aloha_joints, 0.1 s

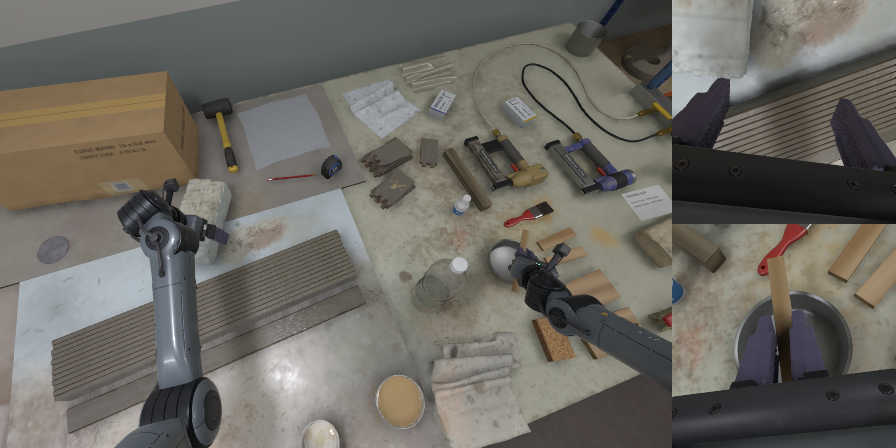R joints 41 55 -95 67 10 -29 -73, 547 -522 91, 69 -29 -66, -39 -92 0, 17. L joints 19 -3 14 85 32 -94 131, 548 326 207, 19 -13 -97, -8 -99 12, 94. Torso joints 638. Base. Head 0 64. Camera 222 0 950, 44 0 -90, 0 -100 0
[0.329, -0.060, 0.246, 1.484, 0.558, -1.642, 2.290, 1.00, 0.708, 0.957, -1.662, 1.166, 0.178, -0.513, -1.280, 0.18, 0.638, 0.000, 0.000, 0.000, 0.000, 1.116]

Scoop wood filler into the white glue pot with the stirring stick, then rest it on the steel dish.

[0.329, -0.061, 0.246, 1.484, 0.558, -1.642, 2.290, 1.00, 0.697, 0.897, -1.659, 1.059, 0.178, -0.469, -1.269, 0.00, 0.638, 0.000, 0.000, 0.000, 0.002, 1.116]
